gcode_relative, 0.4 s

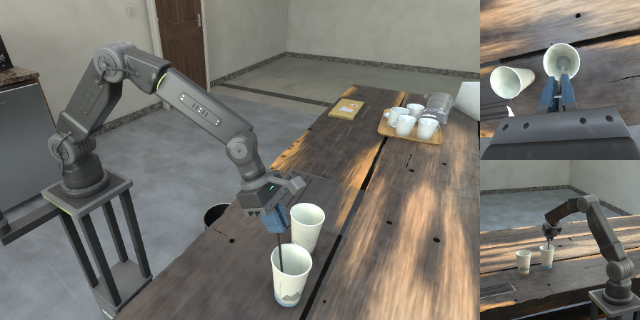R 592 86 209, 48 0 -88, 0 -100 0, 10. Camera 784 -334 647, -48 71 -52, 83 55 -1

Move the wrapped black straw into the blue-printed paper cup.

G91 G1 X0.0 Y0.0 Z0.0 A0.0 B0.0 C0.2 S42.7
